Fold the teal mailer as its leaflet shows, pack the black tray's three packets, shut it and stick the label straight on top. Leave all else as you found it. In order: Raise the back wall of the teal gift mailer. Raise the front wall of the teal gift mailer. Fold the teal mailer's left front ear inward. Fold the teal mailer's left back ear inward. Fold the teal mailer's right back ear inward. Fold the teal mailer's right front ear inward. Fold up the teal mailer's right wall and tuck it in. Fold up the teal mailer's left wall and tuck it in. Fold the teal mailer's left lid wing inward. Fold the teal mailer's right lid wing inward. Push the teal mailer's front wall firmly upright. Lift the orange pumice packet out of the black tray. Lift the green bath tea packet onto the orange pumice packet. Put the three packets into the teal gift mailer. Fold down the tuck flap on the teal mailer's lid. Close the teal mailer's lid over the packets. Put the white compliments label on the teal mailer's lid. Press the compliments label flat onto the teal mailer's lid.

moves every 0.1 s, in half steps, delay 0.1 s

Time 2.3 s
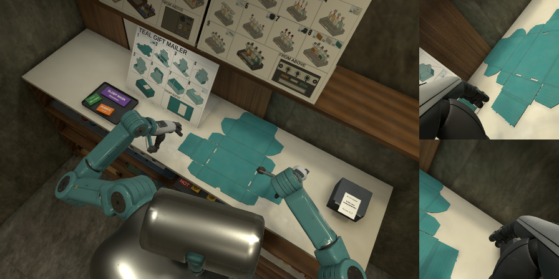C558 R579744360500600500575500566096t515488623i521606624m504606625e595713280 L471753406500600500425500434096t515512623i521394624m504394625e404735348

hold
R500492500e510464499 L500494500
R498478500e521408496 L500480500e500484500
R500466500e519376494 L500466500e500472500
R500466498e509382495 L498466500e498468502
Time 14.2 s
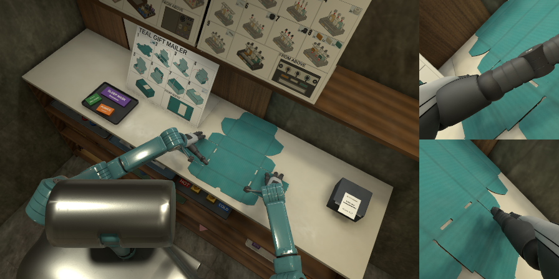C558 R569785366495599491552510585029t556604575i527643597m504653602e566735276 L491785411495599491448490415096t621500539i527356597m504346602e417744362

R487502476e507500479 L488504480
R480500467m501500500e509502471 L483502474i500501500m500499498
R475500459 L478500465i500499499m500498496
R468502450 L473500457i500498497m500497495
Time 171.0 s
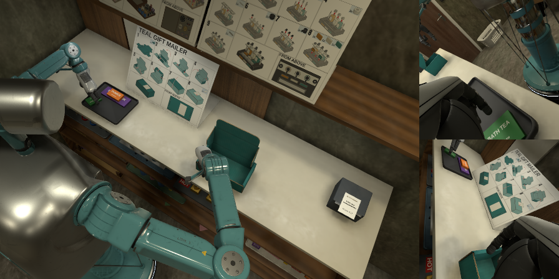C558 R504752380499600503478496598033t515514625i515580625m506543574e519699284 L382778475500600501433500574037t515490624i515420625m506456574e332724436

L500520498t500497500
hold
L500518498t500497500
hold
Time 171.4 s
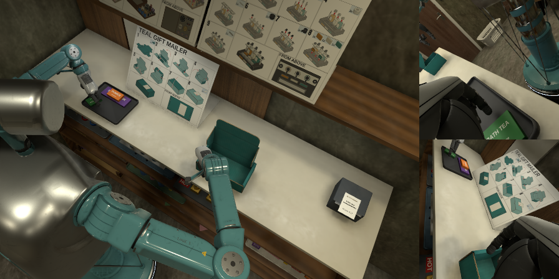C558 R504752380499600504478496598033t515514625i515580625m506543574e519699284 L382779474500600502433499574035t515488624i515420625m506456574e332724435

L500516496496500500500t500496501
hold
hold
L498512496
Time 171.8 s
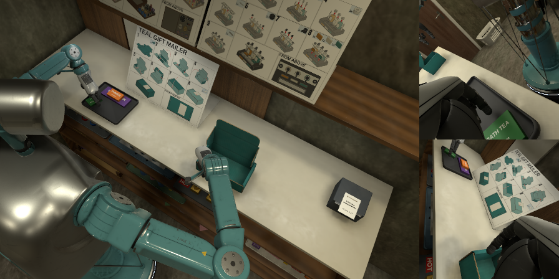C558 R504752380499600504478496598033t515514625i515580625m506543574e519699284 L382779474499600502432498574035t515488624i515420625m506456574e332724435

L500508496t499495500
L505508493
L510508487
L512508483
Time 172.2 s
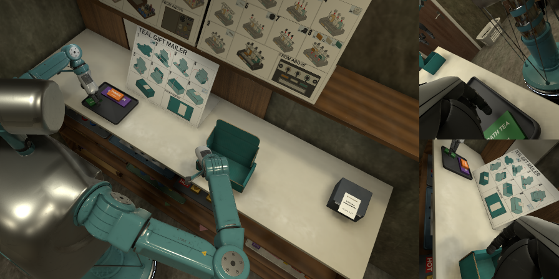C558 R504752380499600504478496598033t515514625i515580625m506543574e519699284 L383779474499600502432498574035t515488624i515420625m506456574e332724435

L510506487
L505500493t501494500
L500492498
L496480502
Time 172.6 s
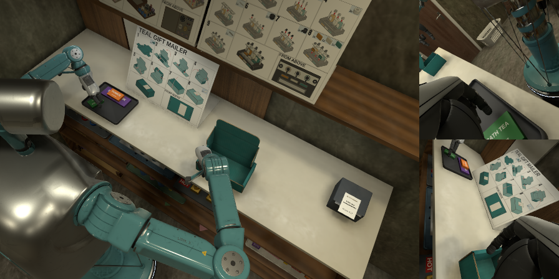C558 R504752380499600503478496598033t515514625i515580625m506543574e519699284 L384778472499600501433499574033t514486624i515420625m506456574e332725434

L493470505t501499500
L495476505t501503500
Lt500504500
hold
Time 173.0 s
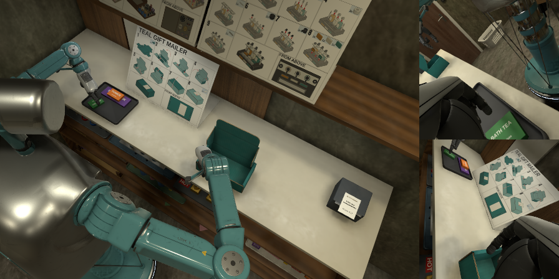C558 R504752380499600504478496598033t515514625i515580625m506543574e519699284 L383774472500600500432500574030t515483624i515420625m506456574e331724435

hold
L500508500t500503500i500498500
L498516502500498500500
L498522502
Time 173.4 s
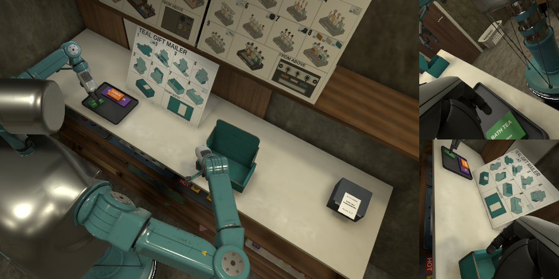C558 R504752380499600503478496598033t515514625i515580625m506543574e519699284 L383775472500600500432500574034t515487624i515419625m506456574e331724435

L498524502
L498526500
L498524500
L500516500
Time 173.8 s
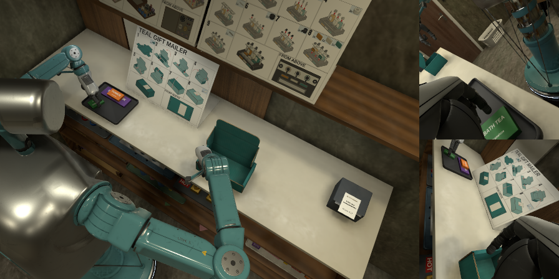C558 R504752380499600503478496598033t515514625i515580625m506543574e519699284 L383780473500600500432500573036t515488624i515418625m506456574e332725435

hold
hold
L500502500t500496500i500503500
L500500500t500491500i500508500
Lt500498500i500502500
